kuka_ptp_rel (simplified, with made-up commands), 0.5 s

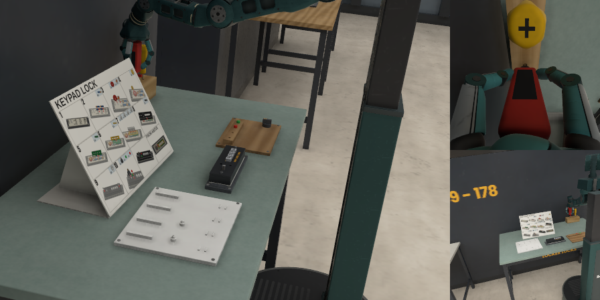R joints 13 61 36 -12 -59 -158, 706 -158 144, 0 3 -100, -86 52 1, 41, tips 0 -30 151, 26 15 151, -23 13 151. Torso joints 725. Base. Camera 1 1753 744, 17 -90 -40, -97 -22 9

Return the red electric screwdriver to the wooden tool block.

PTP_REL {A1 0.02, A2 0.37, A3 -0.98, A4 -0.06, A5 0.58, A6 0.13}
GRIP(48.2)
SET_thumb({thumb_x -1.0, thumb_y -26.6, thumb_z 9.6})
SET_index({index_x 29.9, index_y 22.4, index_z 17.7})
SET_middle({middle_x -19.5, middle_y 13.4, middle_z 8.0})
